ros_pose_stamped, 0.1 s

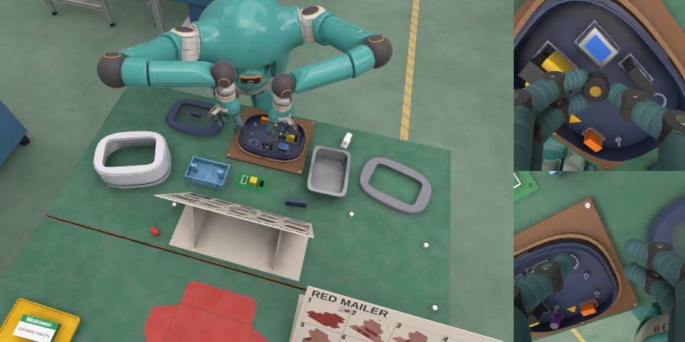R 379 -144 139, -1 1 -100, -79 -62 0, 42, tips 0 -30 146, 12 29 147, -12 29 147. L 415 26 87, -1 1 -100, 21 -98 -1, 14, tips 0 15 145, 12 -18 146, -12 -15 147. Base. Camera 1138 -245 1100, -50 13 -86, 25 97 0
right_pose: {position: {x: 0.3793, y: -0.1444, z: 0.1387}, orientation: {x: -0.899, y: 0.439, z: 0.005, w: 0.000}}
right_gripper: {position: 0.0424}
right_thumb: {thumb_x: 0.0000, thumb_y: -0.0302, thumb_z: 0.1460}
right_index: {index_x: 0.0115, index_y: 0.0292, index_z: 0.1469}
right_middle: {middle_x: -0.0115, middle_y: 0.0294, middle_z: 0.1467}
left_pose: {position: {x: 0.4153, y: 0.0261, z: 0.0867}, orientation: {x: -0.994, y: -0.108, z: 0.002, w: 0.006}}
left_gripper: {position: 0.0144}
left_thumb: {thumb_x: 0.0000, thumb_y: 0.0150, thumb_z: 0.1449}
left_index: {index_x: 0.0115, index_y: -0.0177, index_z: 0.1463}
left_middle: {middle_x: -0.0115, middle_y: -0.0154, middle_z: 0.1465}
base: {forward: 0.0000, left: 0.0000, turn_left: 0.000}

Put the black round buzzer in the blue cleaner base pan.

right_pose: {position: {x: 0.3892, y: -0.1624, z: 0.1457}, orientation: {x: -0.780, y: 0.626, z: 0.005, w: 0.002}}
right_thumb: {thumb_x: 0.0000, thumb_y: -0.0305, thumb_z: 0.1461}
right_index: {index_x: 0.0115, index_y: 0.0289, index_z: 0.1469}
right_middle: {middle_x: -0.0115, middle_y: 0.0295, middle_z: 0.1466}
left_pose: {position: {x: 0.3990, y: -0.0339, z: 0.0857}, orientation: {x: -0.999, y: -0.038, z: 0.003, w: 0.002}}
left_gripper: {position: 0.0002}
left_thumb: {thumb_x: 0.0000, thumb_y: 0.0075, thumb_z: 0.1419}
left_index: {index_x: 0.0115, index_y: -0.0116, index_z: 0.1445}
left_middle: {middle_x: -0.0115, middle_y: -0.0095, middle_z: 0.1440}
base: {forward: 0.0000, left: -0.0001, turn_left: 0.000}
